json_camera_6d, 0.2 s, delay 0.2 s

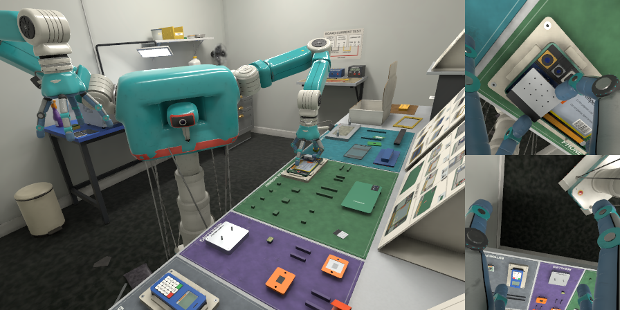R -368 -64 633, 8 92 38, 94 -20 29, 126, tips 0 -73 123, 72 0 123, 0 72 123, -72 0 123. L 281 5 1015, 7 92 38, 79 18 -58, 38, tips 0 26 111, 86 0 116, 0 -26 111, -86 0 115. Base. Camera 447, -7 -92 -39
{"right": {"position": [-0.368, -0.064, 0.633], "rotation": [-0.338, -0.331, 0.881, 0.938, -0.198, 0.286], "gripper": 0.126, "thumb": [0.000, -0.073, 0.123], "index": [0.072, 0.000, 0.123], "middle": [0.000, 0.072, 0.123], "ring": [-0.072, 0.000, 0.123]}, "left": {"position": [0.281, 0.005, 1.015], "rotation": [0.608, -0.345, 0.715, 0.791, 0.182, -0.585], "gripper": 0.038, "thumb": [0.000, 0.026, 0.111], "index": [0.086, 0.000, 0.116], "middle": [0.000, -0.026, 0.111], "ring": [-0.086, 0.000, 0.115]}, "base": [0.000, 0.000, 0.000]}

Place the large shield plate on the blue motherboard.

{"right": {"position": [-0.367, -0.064, 0.632], "rotation": [-0.338, -0.331, 0.881, 0.938, -0.198, 0.286], "gripper": 0.126, "thumb": [0.000, -0.073, 0.123], "index": [0.072, 0.000, 0.123], "middle": [0.000, 0.072, 0.123], "ring": [-0.072, 0.000, 0.123]}, "left": {"position": [0.281, 0.017, 1.019], "rotation": [0.619, -0.341, 0.708, 0.783, 0.198, -0.590], "gripper": 0.032, "thumb": [0.000, 0.024, 0.110], "index": [0.087, 0.000, 0.116], "middle": [0.000, -0.022, 0.110], "ring": [-0.086, 0.000, 0.116]}, "base": [0.000, 0.000, 0.000]}
